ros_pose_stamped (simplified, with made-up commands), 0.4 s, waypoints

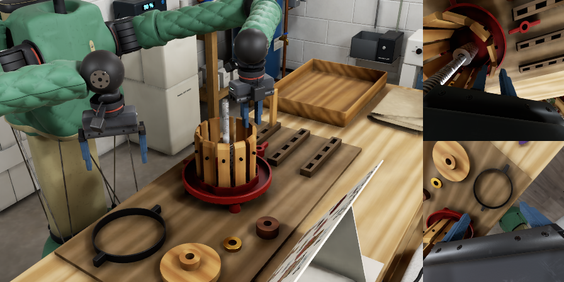R 767 -325 1096, 0 0 -100, -59 -81 0, 110. L 841 64 1063, 1 1 -100, 38 92 1, 27. Camera 1528 -812 1629, -60 63 -49, 73 68 -3
right_pose: {position: {x: 0.7674, y: -0.3251, z: 1.0957}, orientation: {x: -0.950, y: 0.311, z: -0.001, w: 0.001}}
right_gripper: {position: 0.1100}
left_pose: {position: {x: 0.8412, y: 0.0644, z: 1.0628}, orientation: {x: 0.195, y: 0.981, z: 0.007, w: 0.003}}
left_gripper: {position: 0.0270}

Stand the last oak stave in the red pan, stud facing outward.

right_pose: {position: {x: 0.7675, y: -0.3249, z: 1.0953}, orientation: {x: -0.950, y: 0.311, z: 0.000, w: 0.001}}
left_pose: {position: {x: 0.8184, y: 0.1140, z: 1.0890}, orientation: {x: 0.015, y: 1.000, z: 0.006, w: 0.001}}
left_gripper: {position: 0.0300}
